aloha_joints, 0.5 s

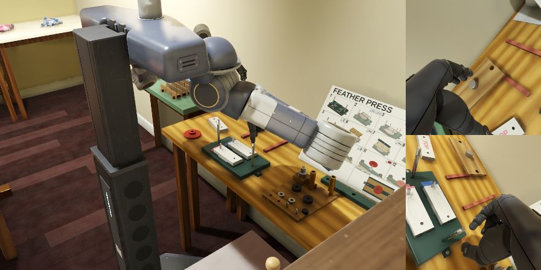R joints 58 70 -113 132 31 -59 53, 348 -79 164, 1 4 -100, 82 57 3, 13, tips 15 27 124, 15 66 126, 7 44 74, -10 40 66, -22 39 59. L joints 61 53 -65 112 51 -86 11, 479 221 238, 0 0 -100, -94 34 0, 96, tips 15 12 123, 21 -106 124, 4 -106 125, -13 -107 122, -28 -104 102. Torso joints 645. Base. Camera -395 -868 807, 48 72 -51, 82 -57 -3
[1.066, 0.925, -1.143, 1.954, 0.889, -1.501, 0.200, 1.00, 0.015, 0.012, 0.123, 0.021, -0.106, 0.124, 0.004, -0.106, 0.125, -0.013, -0.107, 0.122, -0.028, -0.104, 0.102, 1.017, 1.227, -1.970, 2.301, 0.545, -1.037, 0.922, 0.14, 0.015, 0.027, 0.124, 0.015, 0.066, 0.126, 0.007, 0.044, 0.074, -0.010, 0.040, 0.066, -0.022, 0.039, 0.059, 0.645, 0.000, 0.000, 0.000]

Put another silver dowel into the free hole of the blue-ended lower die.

[1.064, 0.926, -1.142, 1.951, 0.889, -1.501, 0.200, 1.00, 0.015, 0.012, 0.123, 0.021, -0.106, 0.124, 0.004, -0.106, 0.125, -0.013, -0.107, 0.122, -0.028, -0.104, 0.102, 1.448, 1.609, -2.206, 2.252, 0.842, -0.438, 0.489, 0.13, 0.015, 0.027, 0.124, 0.015, 0.065, 0.126, 0.007, 0.043, 0.074, -0.010, 0.040, 0.066, -0.021, 0.039, 0.059, 0.645, 0.000, 0.000, 0.000]
